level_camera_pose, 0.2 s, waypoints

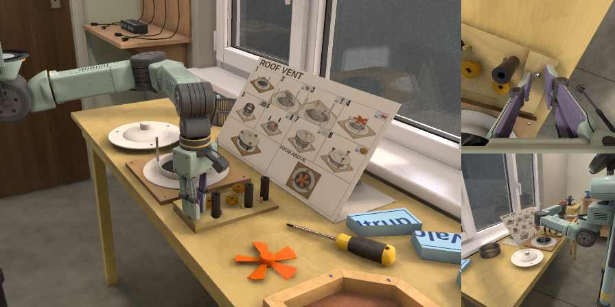R -70 525 899, 0 100 0, -64 0 -77, 20. Base. Camera 568, 0 40 92, 100 -1 0
R483631475500600500436500423020 B500500500

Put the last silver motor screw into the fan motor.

R483632475
